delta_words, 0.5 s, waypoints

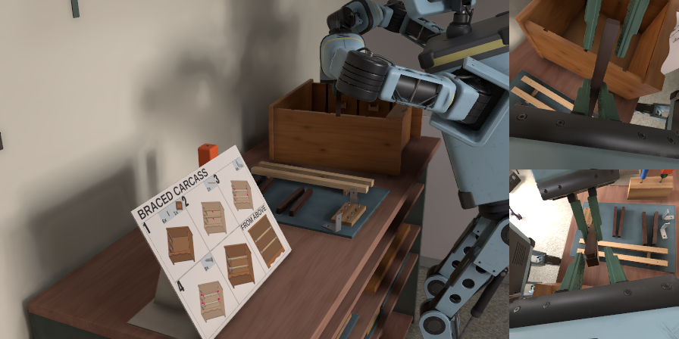R 252 416 1853, -10 71 -70, -99 0 13, 32. L 244 449 1798, 9 71 70, 99 1 -13, 13. Base. Camera 750, -1 36 93, 100 2 0

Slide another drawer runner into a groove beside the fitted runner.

R near 1 tipaway 0 close 7 L right 0 close 13 B500500500
